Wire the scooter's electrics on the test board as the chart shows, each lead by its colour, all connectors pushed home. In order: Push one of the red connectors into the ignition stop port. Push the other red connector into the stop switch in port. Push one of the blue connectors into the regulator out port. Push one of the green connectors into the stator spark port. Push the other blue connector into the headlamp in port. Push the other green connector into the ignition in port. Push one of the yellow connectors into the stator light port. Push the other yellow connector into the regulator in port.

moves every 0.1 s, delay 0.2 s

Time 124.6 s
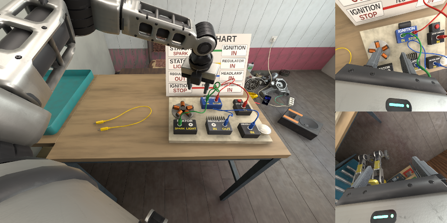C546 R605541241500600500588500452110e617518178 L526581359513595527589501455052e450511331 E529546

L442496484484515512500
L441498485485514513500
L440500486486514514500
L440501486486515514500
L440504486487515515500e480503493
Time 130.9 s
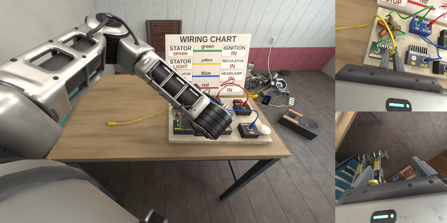C546 R605541241500600500588500452110e617518178 L522596334499574567600500501012e466527333 E529546

L500501500
hold
hold
hold
L499503500501500500500
L499505500
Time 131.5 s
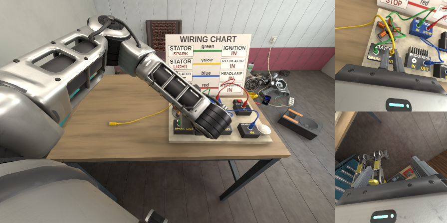C546 R605541241500600500588500452110e617518178 L522597335499574567600500502012e467528332 E529546

L500506500
L500506500
L500507500
L500508500
L500510500
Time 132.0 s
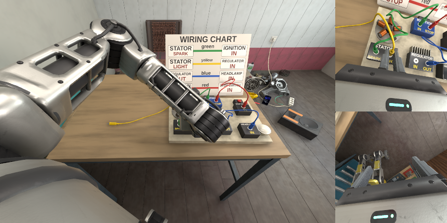C546 R605541241500600500588500452110e617518178 L522599335499573568600500502012e467529332 E529546

L500511500
L500512500
L500514500
hold
L500511500
